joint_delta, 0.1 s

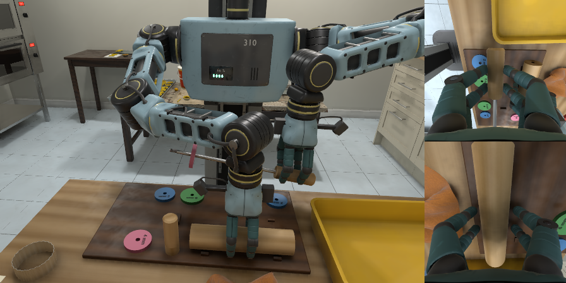R joints 68 3 -71 65 62 -96 -122, 517 19 40, 0 0 -100, -100 2 0, 58, tips 19 -37 131, 19 37 131, -19 37 131, -19 -37 131. L joints 111 42 -110 116 -78 76 69, 412 124 126, 0 -3 -100, 100 -1 0, 20, tips 19 19 130, 19 -18 131, -19 -18 131, -19 18 131. Torso joints 630. Base. Camera 943 -13 457, -89 -6 -44, -7 100 1

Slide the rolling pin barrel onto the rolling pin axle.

R500499499496500501493501t500499500i500501500m500501500r500499500 L500501501500501500499485t500473487i500543469m500543469r500457469 B500500500
